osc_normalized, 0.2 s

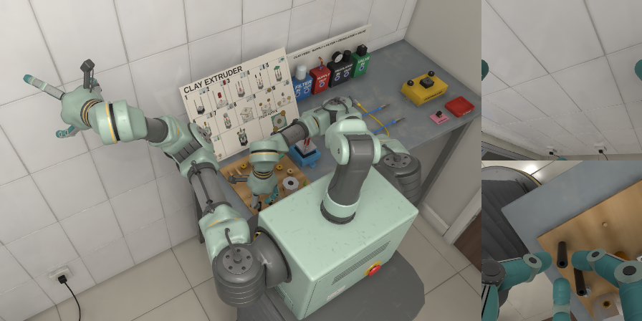R 352 -64 67, 0 0 -100, 50 -87 0, 23, tips 0 -19 146, 17 10 147, -17 10 146. L 572 356 542, 91 24 -35, 25 -97 -2, 142, tips 0 82 147, 71 -41 147, -71 -41 147. Base. Camera -254 419 1236, 52 -35 -78, -54 -84 1

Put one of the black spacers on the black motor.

[0.006, 0.000, -0.063, 0.000, 0.000, 0.000, 0.79, 0.000, 0.020, 0.000, -0.024, -0.012, 0.001, 0.023, -0.010, 0.000, 0.000, 0.000, 0.000, 0.000, 0.000, 0.000, -1.00, 0.000, 0.000, 0.000, 0.000, 0.000, 0.000, 0.000, 0.000, 0.000, 0.000, 0.000, 0.000]
